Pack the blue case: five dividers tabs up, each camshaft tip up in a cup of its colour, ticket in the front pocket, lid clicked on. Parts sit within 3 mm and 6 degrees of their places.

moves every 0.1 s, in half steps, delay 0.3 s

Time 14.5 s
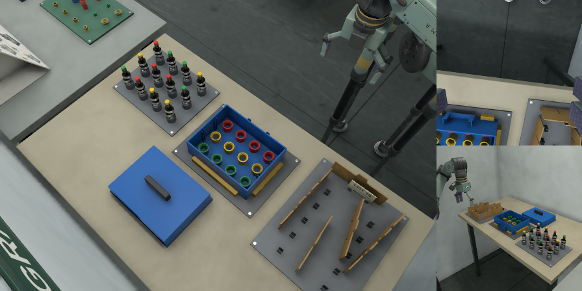C562 R576669390500600500582500442120e636633328

hold
B501498500
B505492500
B510483500
B514475500
B518469500
B521465500
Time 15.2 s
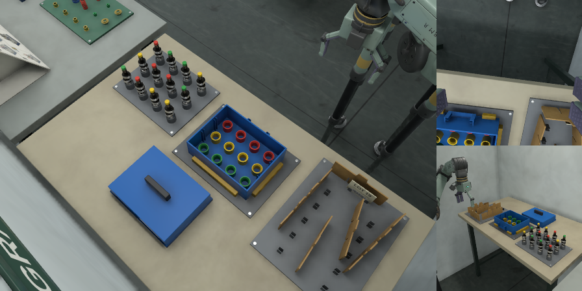C562 R574668391500600500582500442120e635633328

B523461500
B523461500
B521463500
B519467500
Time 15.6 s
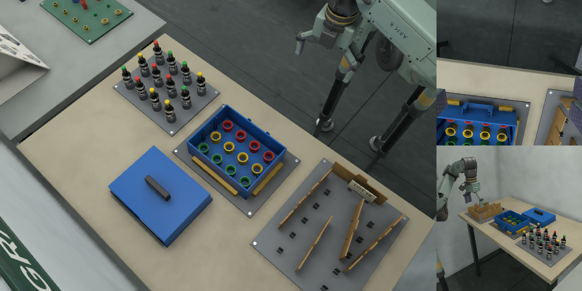C562 R559668392500600500582500442120e621633329

B516472500
B512480500
B507488500
hold
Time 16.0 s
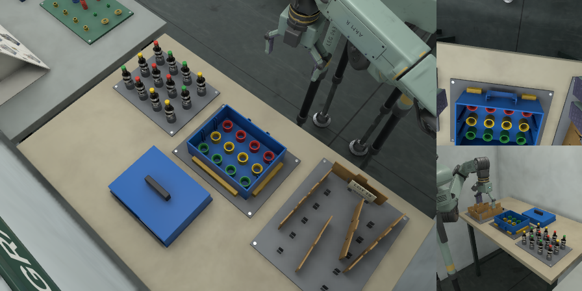C562 R541669394500600500582500442120e602633331

hold
hold
hold
hold
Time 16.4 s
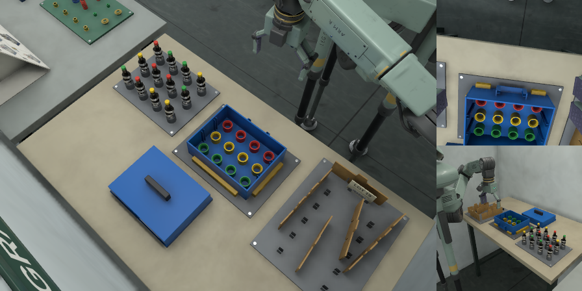C562 R535669394500600500582500442120e595633331

hold
hold
R505506481500502500460
R509516459500504500460
R515526434500504500460e546552481
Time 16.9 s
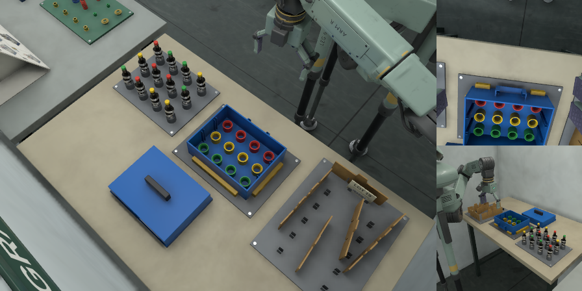C562 R536669394500600500582500442120e596633331

R518530416500506500460e576542493
R522532406500506500460e594530506
R522534406498506500460e602508521
R522534406498506500460e593504528
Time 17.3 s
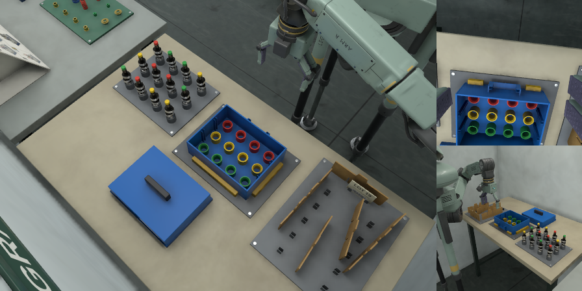C562 R537672386500600500580500440109e601640328

R522534404498506500460e582504530
R523534400500508500460e569514524
R521534402498508500466e559506524
R520534404498506502500e548516518
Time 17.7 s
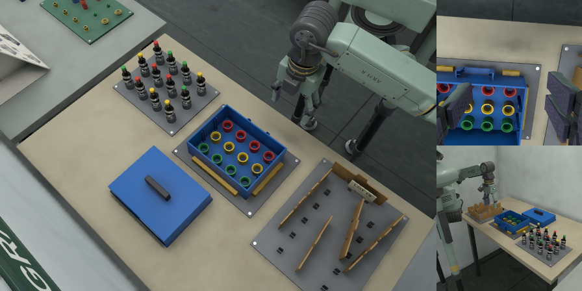C562 R542679366500600500577500437074e621644331

R522534404498506500500e539508519
R523534402498508500500e535500520
R520532404498506500500e523510510
R517526424498504502500e512518502
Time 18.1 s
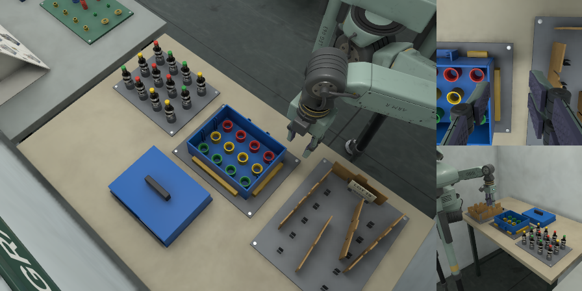C562 R546686346500600501574500433037e633647336

R511520445498504502500e506518499
R505510470
hold
hold
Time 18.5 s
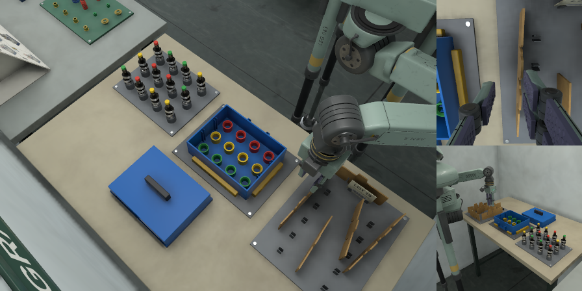C562 R551693327500600501571501429030e639650338

hold
R498532502500500500488
R498562502
R498572502
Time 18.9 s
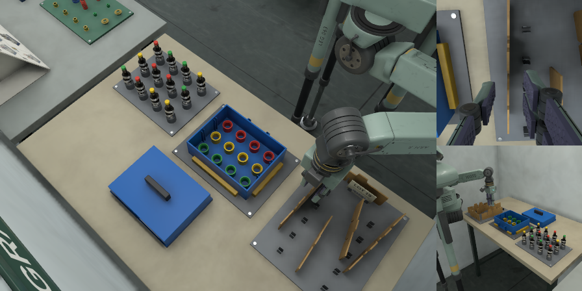C562 R551694323500600500570501429030e639651338

R500558502
R500534502
R500514500498500500472
hold
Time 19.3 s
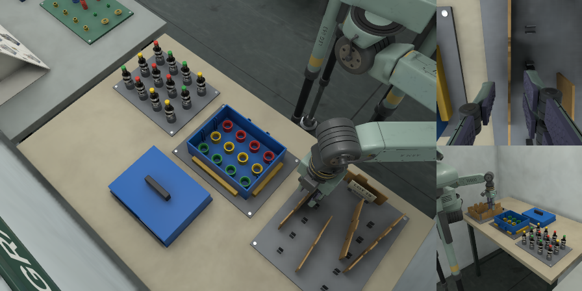C562 R551703324500600500570500429030e640656337

R500500500
hold
hold
R500484500
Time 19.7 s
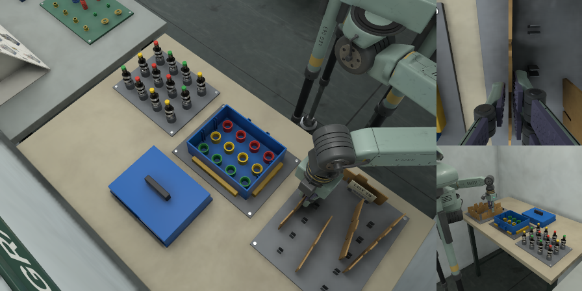C562 R551709324500600500570500429004e640658337

R500464500
R500434500
R498416502500496500500
R484422509500484500500
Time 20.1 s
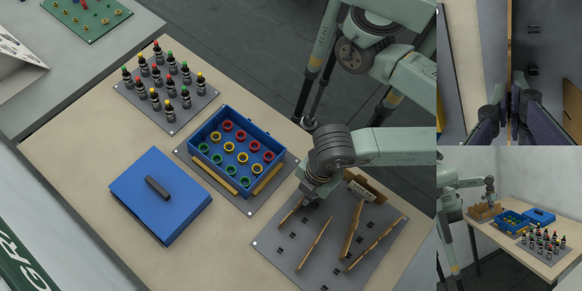C562 R551708324500600500570500429002e640658337

R471446517500472498500
R464472522500466498500
R463488524500464500500
R461494526502462502500e472466499
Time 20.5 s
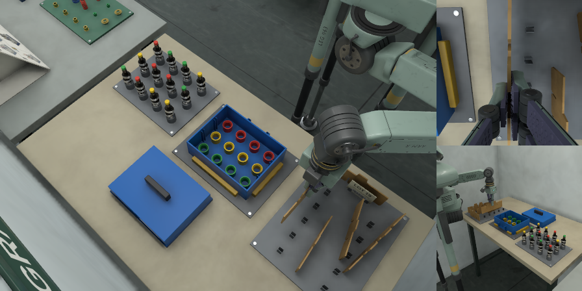C562 R550693324500600499573500432002e638650337

R461494524502462502500
R461494524500462500500
R461494524500462500500e463486490
R461494524500462500500e463502481
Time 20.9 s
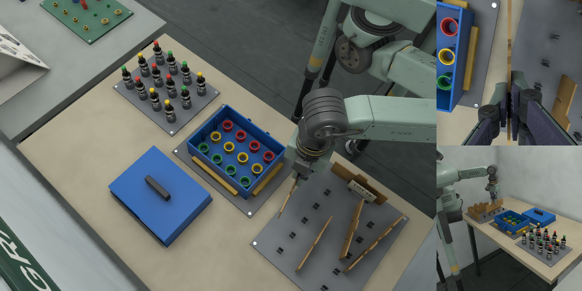C562 R542689329500600500588500453002e631642337

R461496524500462502500e462502483
R461496526500462502500e462500485
R461496526500462500500e460502485
R461498524500462500500e459496489
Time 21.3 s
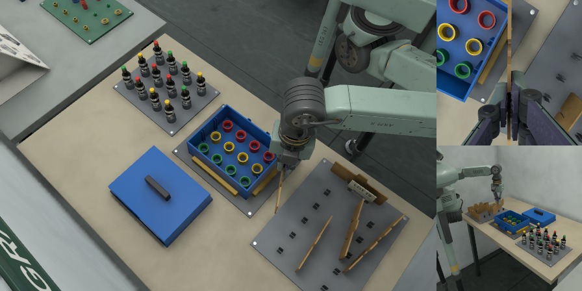C562 R534688335501600500598499480002e623638335

R461500524500462500500e459500489
R461498524500462500500e458506487
R461498524500462502500e459502489
R461500524500462502500e459500491
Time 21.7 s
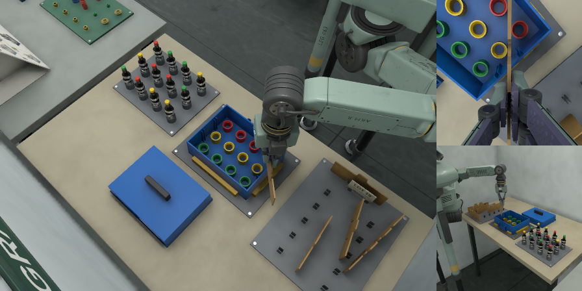C562 R526687340500600500600500508002e615638332

R461500526500462500500e455506490
R461500526502462500500e456500495
R461500524500462500500e461488501
R461500524500462502500e458494499
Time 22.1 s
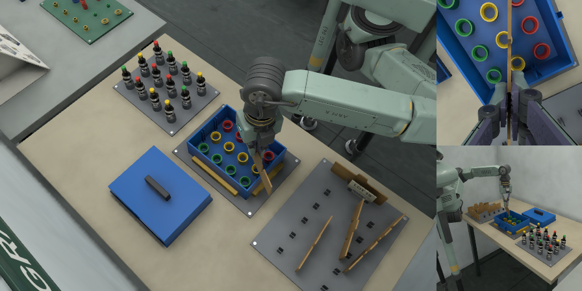C562 R518687345500600500594500535002e606638330

R463500524500464502500e456508495
R468500521500470500500e462504498
R475500516500476500500
R486500510500486500500
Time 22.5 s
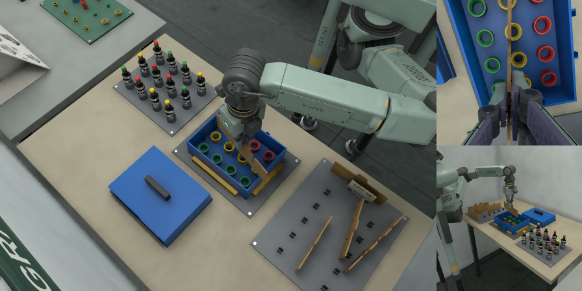C562 R509687351500600500580500560002e596637329

hold
hold
hold
hold
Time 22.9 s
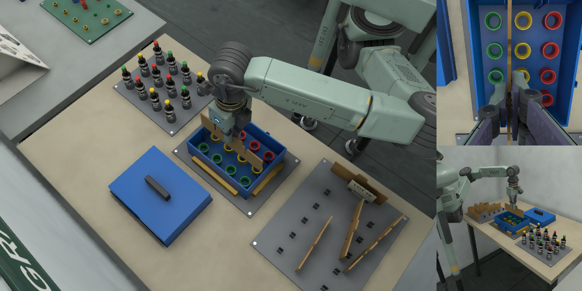C562 R504687354500600500568500573002e590637329

R500524498
R500548498
R500548498
R500536500
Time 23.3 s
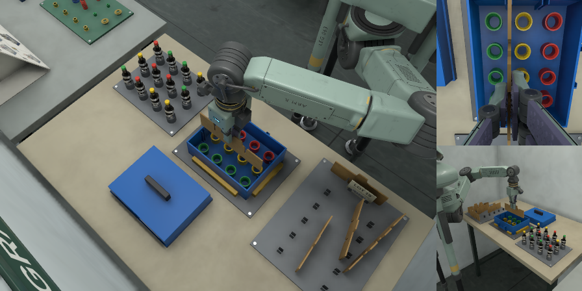C562 R504687354500600500568500573002e590637329

R500538500
R500546502
R500546500
R500542500
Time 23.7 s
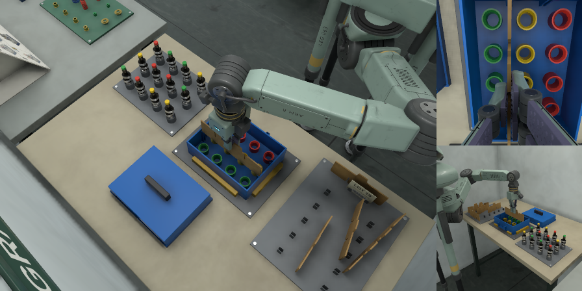C562 R504696354500600500568500573002e590641328

R500532500
R500522500
R500510500
hold
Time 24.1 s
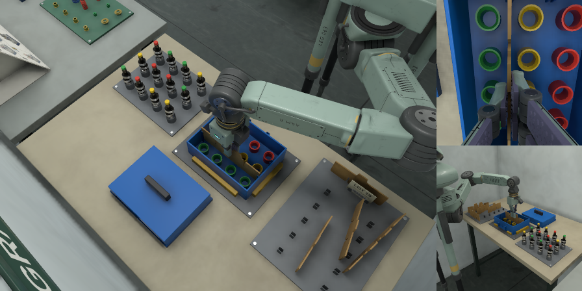C562 R504705354500600500568500573002e590645326

hold
R500500500500498500510
hold
R500500500500500500500
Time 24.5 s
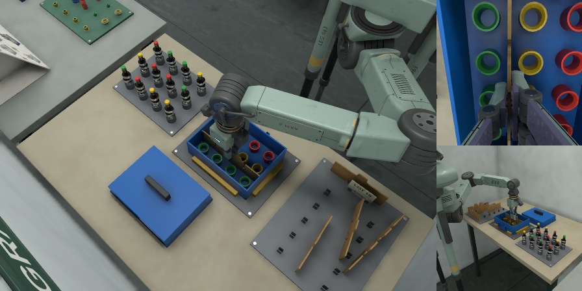C562 R504708354500600500568500573002e590646326

hold
R500488500
R500466500
R500438500
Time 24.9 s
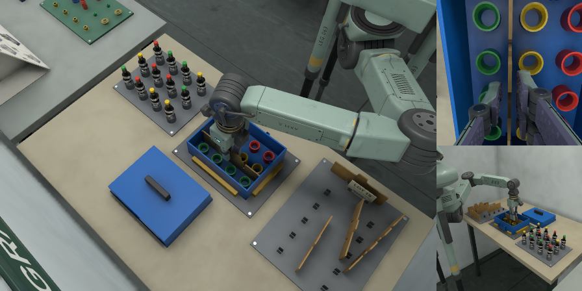C562 R504708354500600500568500574016e590646326

R500412500
R514412490500494500515
R539436474500482500500
R560470458500470500500
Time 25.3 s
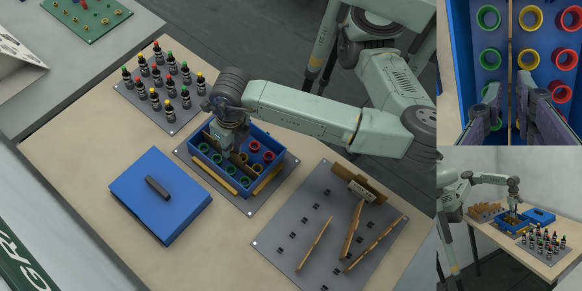C562 R504701354500600500568500573016e590643327

R572494449500464500500
R576508448500464498500
R578510446500462498500
R578510446500462500500
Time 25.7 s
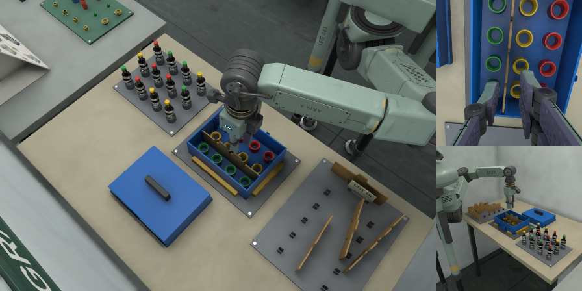C562 R511687349500600500559500581026e599637329

R578510446500462500500
R578510446500462498500
R578512446500462498500
R580512445500462500500
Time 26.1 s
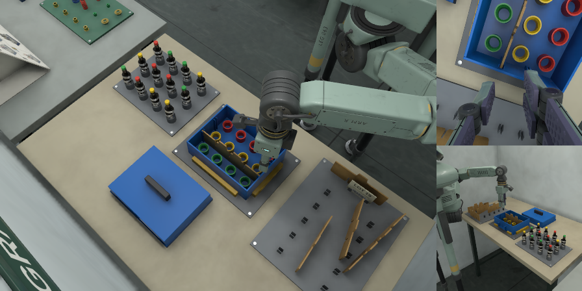C562 R527689338500600500534500594031e617639332

R578510446500464500500
R576508448500464498500
R574510448498464498500
R576510446498462500500
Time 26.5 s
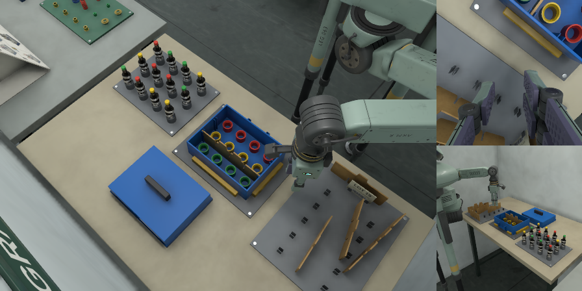C562 R542691328500600500511500599031e633641338

R578510446500462500500
R578510446500462500500
R578510446500462498500
R578510448498462498500
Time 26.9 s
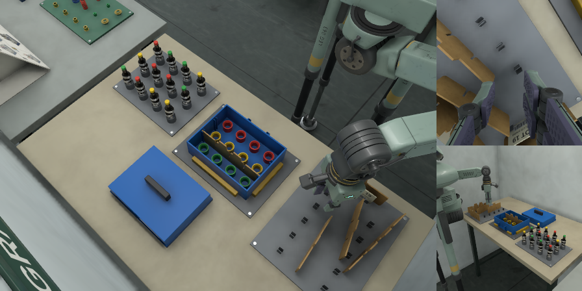C562 R560694315500600500480500598031e645643345

R576510448498462498500
R569510453500466500500
R551508464500476500500
R532504477498486500500
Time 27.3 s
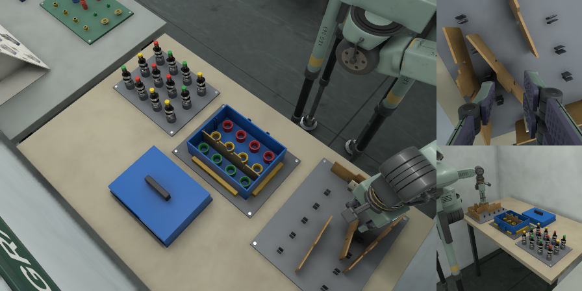C562 R577696303500600500454499589031e652644352

hold
R502500498
R500500500500500498500
hold
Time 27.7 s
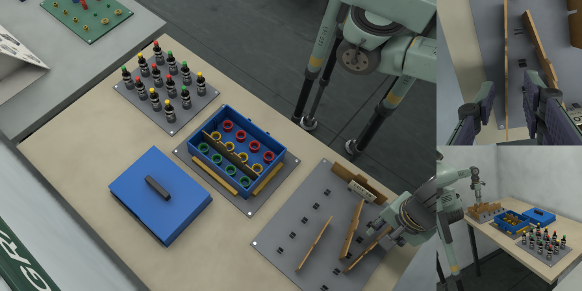C562 R588697295499600500438499578031e656645355

hold
R500524502500500500487
R502550502
R502558500
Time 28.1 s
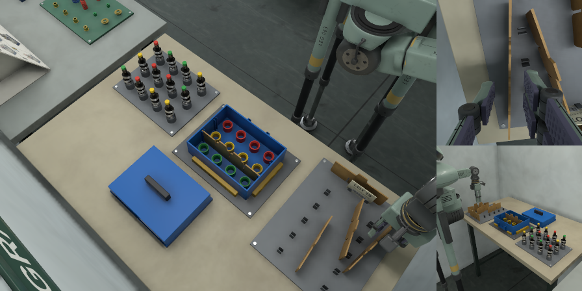C562 R588697295500600500437500578031e656645355

R500548500500500500475
R500528500
hold
R500502500
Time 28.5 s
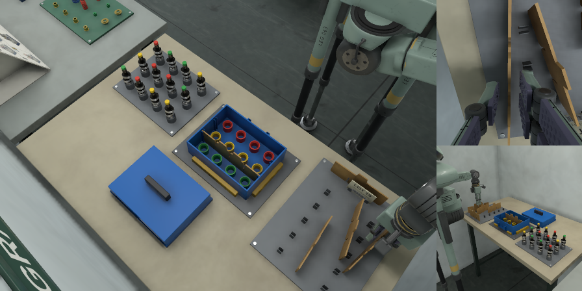C562 R589705295500600500437500578018e657649354

hold
hold
R500486500
R500466500
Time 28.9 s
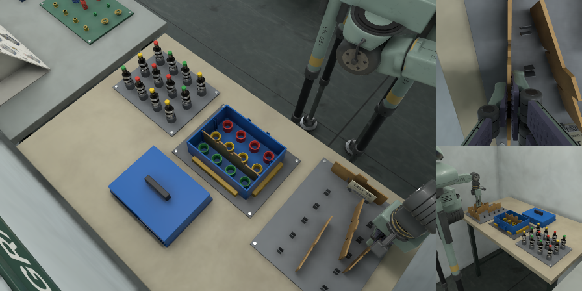C562 R588709295500600500437500578003e657650354

R500434500
R497412504500502500500
R486402512500512500500
R471412526500522500500
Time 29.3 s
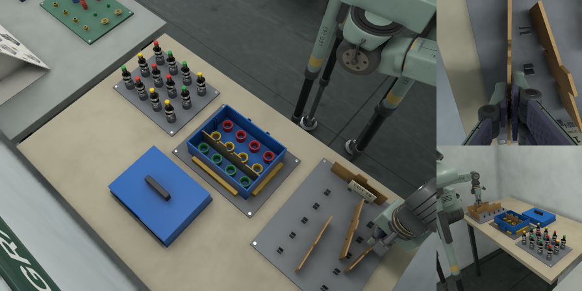C562 R588706295500600500438500578002e657649354

R452440541500530500500
R438472554502536500500
R431494561502538500500
R428498563502538500500
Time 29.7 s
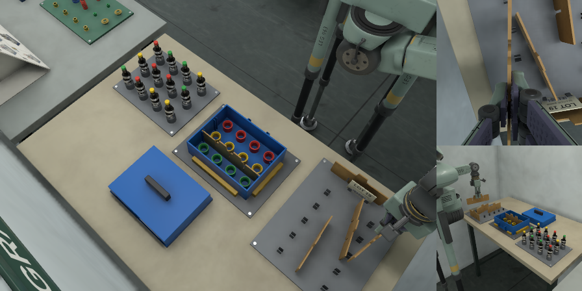C562 R586687298500600500444500583002e654641355

R426500564500538500500
R424500564500538500500
R426502564502538500500
R428500563502536502500
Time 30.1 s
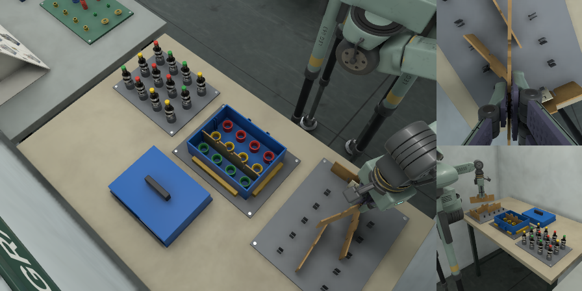C562 R572683310500600500468500595002e650639352

R428500563502536502500
R426500564500538500500
R426500564500538500500
R428500565502538500500
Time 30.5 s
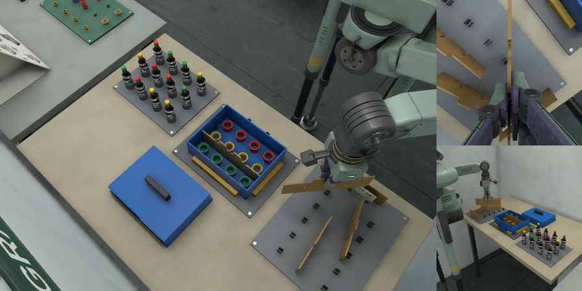C562 R556683324500600500495500600002e642638346

R426500566502538502500e425518453
R426500564500538502500e421524452
R428504563500538500500
R426508562502538500500
